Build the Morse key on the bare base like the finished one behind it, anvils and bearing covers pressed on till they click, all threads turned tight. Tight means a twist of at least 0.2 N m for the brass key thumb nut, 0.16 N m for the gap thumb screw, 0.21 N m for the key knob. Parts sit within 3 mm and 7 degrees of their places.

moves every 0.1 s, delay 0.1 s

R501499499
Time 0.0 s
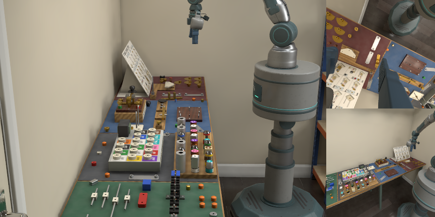C520 R546651935501600500511500401090e618535898

R503497493
R505495484500502500496
R510492469500503500500
R514489455500504501497
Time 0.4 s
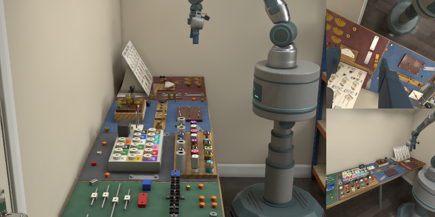C520 R547651931501600500509500400086e619535896

R516486444500505501500
R518485440500506500500
R517486442500506500500
R515488448499505500497
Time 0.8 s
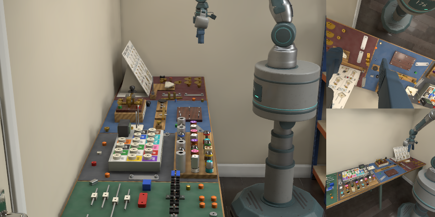C520 R553645908500600501501501400083e630530886

R512490460499504500500
R508493473
R505496486499501500500
R503498494
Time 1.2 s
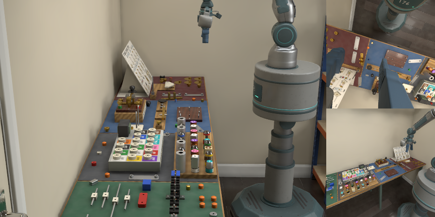C520 R557642892500600501497501400080e638527881

hold
R501499500
hold
hold
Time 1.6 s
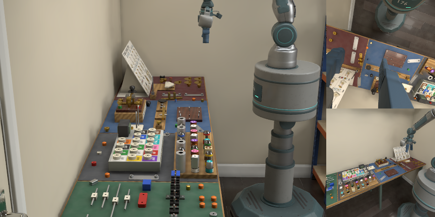C520 R557642892500600500496500400080e638527880

hold
R502498500
hold
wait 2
B501501500
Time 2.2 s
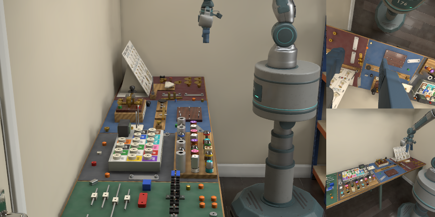C520 R558642892500600500496500400080e639527880

B506506500
B515516500
B526527500
B535536500
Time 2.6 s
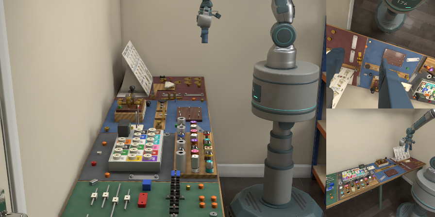C520 R553641886499600500496500400080e633527874

B540541500
B543544500
B542543500
B539540500
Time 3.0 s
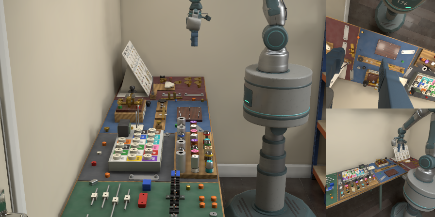C520 R539642868500600500496500400080e622527859

B533534500
B524525500
B514514500
hold
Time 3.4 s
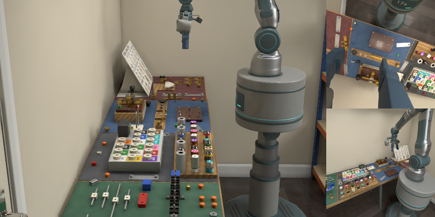C520 R527642853500600501496501400080e609527842

hold
hold
hold
hold
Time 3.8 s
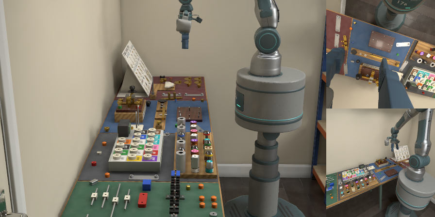C520 R528641854500600500496500400080e609527842

hold
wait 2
R501501500
R501507500e498508500
R501513500e499515500
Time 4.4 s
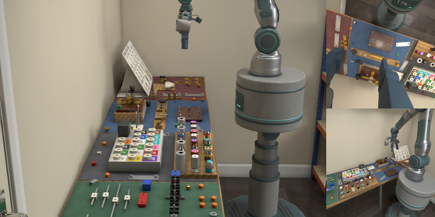C520 R527642854500600500496500400080e608528842

R502518499e499521500
R501521499e498522500
R501525500e496523500
R501525500e496522500
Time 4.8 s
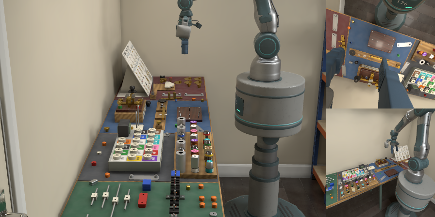C520 R527650854500600500496500400080e608534842

R501522500e498521500
R501518499e500521500
R501518500e500521500
R501520500e499521500
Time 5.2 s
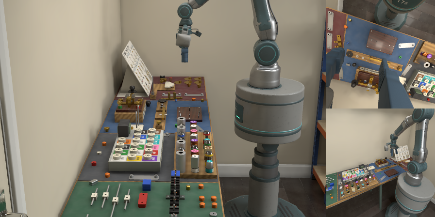C520 R527660854500600500496500400080e607544842

R501520500e499521500
R501520499e499521500
R501520499e499521500
R501520500e498521500
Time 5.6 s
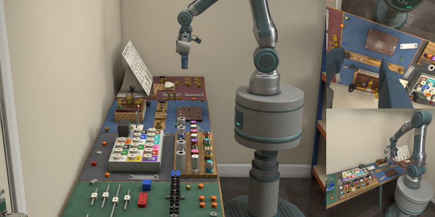C520 R527670854500600500496500400080e607555842

R501518500e499521500
R501519500e499521500
R501520500e499521500
R501519500e499521500
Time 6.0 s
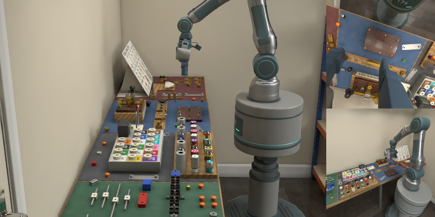C520 R527677854500600500496500400080e607561842

R501519500e500521500
R501518500e500521500
R501515499e501521500
R501510499e502516500
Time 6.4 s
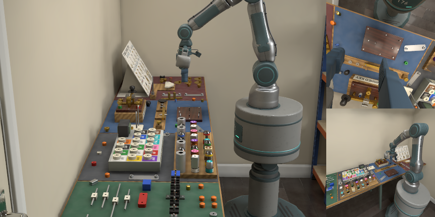C520 R527686854500600500496500400080e607570842

Re501508500
hold
hold
hold
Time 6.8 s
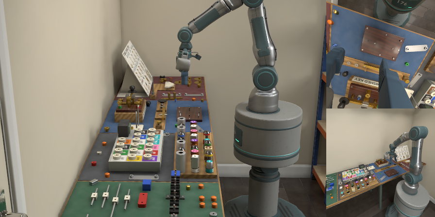C520 R527689854500600500496500400080e608574842

hold
R506503509499500500496
R511507519498500500486
R518512534496500500500
